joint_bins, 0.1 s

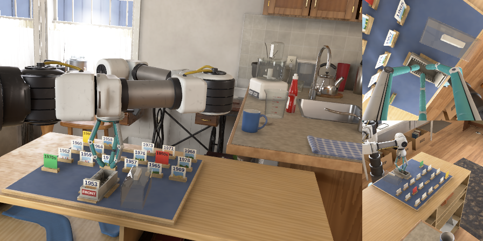R joints 87 108 -86 122 -89 90 60, 279 -465 93, 0 0 -100, -69 73 0, 21, tips 0 -17 199, 15 8 200, -15 9 199. Torso joints 372. Base. Camera -772 -22 561, 80 -54 -27, -54 -84 8

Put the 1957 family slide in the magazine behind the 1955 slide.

126 124 129 115 128 128 119 30 128 128 128 128 128 128 128 128 128 128 128 128 128
